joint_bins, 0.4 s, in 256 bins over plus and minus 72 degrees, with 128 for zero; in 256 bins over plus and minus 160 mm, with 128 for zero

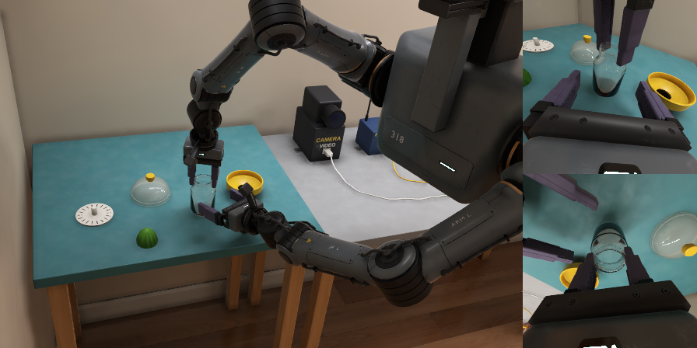R joints 121 -8 138 122 32 11 -63, 347 -442 98, -9 -10 -99, 75 -66 0, 48. L joints 55 -10 -112 71 15 -4 -117, 338 -380 64, 11 -97 -20, -99 -12 0, 94. Torso joints 525. Base. Camera 981 550 911, -53 -64 -55, -80 59 9

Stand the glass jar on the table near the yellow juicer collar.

128 128 128 128 128 128 128 178 128 128 128 128 128 128 128 255 128 128 128 128
